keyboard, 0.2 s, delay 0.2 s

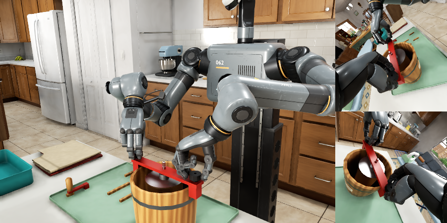R -101 340 794, 1 100 0, -8 0 -100, 29, tips 18 24 124, 25 69 124, 6 70 125, -13 40 60. L 61 339 642, 0 100 0, 88 1 -48, 30, tips 17 -24 124, 26 -71 125, 6 -70 125, -13 -40 61. Camera 576, -1 26 97, 100 3 0

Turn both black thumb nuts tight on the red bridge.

R> q22 x1 thumb -1 7 0 index 0 -5 0 middle 0 -6 0 ring 0 0 3 L> w1 q21 x2 thumb 0 -7 0 index -1 8 -1 middle 0 5 0 ring 0 0 3
